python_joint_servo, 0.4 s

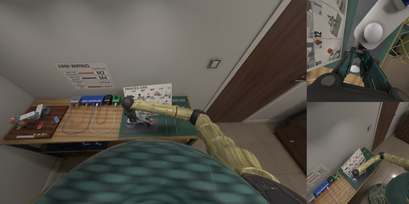R joints 52 10 100 104 53 101 171, 526 201 106, 1 -1 -100, -99 -12 -1, 23. Torso joints 843. Head 4 52. Camera 125 5 884, 61 4 -79, 7 -100 0
arm.servo_j([0.899, 0.166, 1.737, 1.823, 0.923, 1.760, 2.992])
arm.gripper.move(0.023)
torso.move(0.843)
head.move(0.067, 0.916)

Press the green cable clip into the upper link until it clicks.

arm.servo_j([0.901, 0.166, 1.739, 1.827, 0.925, 1.763, 2.993])
arm.gripper.move(0.000)
head.move(0.069, 0.915)
